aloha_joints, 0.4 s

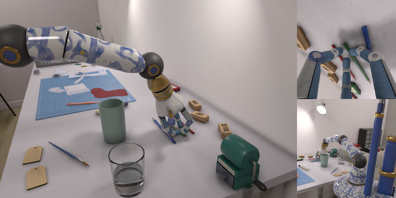R joints 45 68 18 45 -10 45 -136, 657 -435 19, 39 -14 -91, -13 97 -21, 17, tips 0 -17 147, 14 8 146, -15 8 146. Torso joints 431. Camera 99 -801 406, 68 62 -39, 66 -75 -4
[0.789, 1.179, 0.309, 0.782, -0.183, 0.794, -2.365, 0.12, 0.000, -0.017, 0.147, 0.014, 0.008, 0.146, -0.015, 0.008, 0.146, 0.431]

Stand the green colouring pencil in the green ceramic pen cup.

[0.790, 1.181, 0.310, 0.782, -0.183, 0.788, -2.368, 0.07, 0.000, -0.011, 0.147, 0.010, 0.006, 0.147, -0.012, 0.006, 0.147, 0.431]
